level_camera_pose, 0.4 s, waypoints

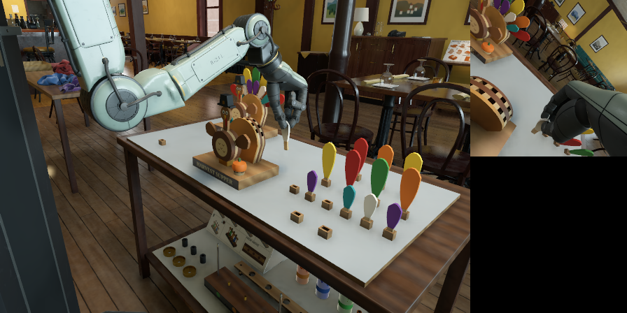R 141 239 841, 10 99 -12, 76 0 65, 1, tips 19 47 148, 30 66 149, 9 67 149, -13 51 68. Base. Camera 420, 0 38 93, 100 -1 0
R535560460510599488576500565001t500500500i500500500m500500500r500500500 B500500500

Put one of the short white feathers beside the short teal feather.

R512540486527592470576499565000t502516494i499492497m498493497
